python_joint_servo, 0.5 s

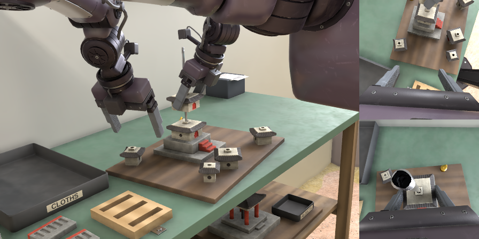R joints 105 21 -111 107 -61 -20 159, 523 -6 969, 48 13 -87, 27 -96 0, 71. L joints 114 69 -122 121 -53 8 77, 448 199 966, 18 -39 -91, -91 -42 0, 94. Torso joints 744. Base. Camera -252 654 1249, 74 -60 -31, -64 -76 -5
right.servo_j([1.833, 0.362, -1.936, 1.871, -1.058, -0.341, 2.771])
right.gripper.move(0.071)
left.servo_j([1.993, 1.199, -2.135, 2.110, -0.921, 0.148, 1.347])
left.gripper.move(0.094)
torso.move(0.744)
base.move(0.000, 0.000, 0.000)

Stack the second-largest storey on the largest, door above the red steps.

right.servo_j([1.779, 0.348, -1.981, 1.848, -1.000, -0.399, 2.747])
right.gripper.move(0.065)
left.servo_j([1.994, 1.200, -2.134, 2.111, -0.922, 0.148, 1.347])
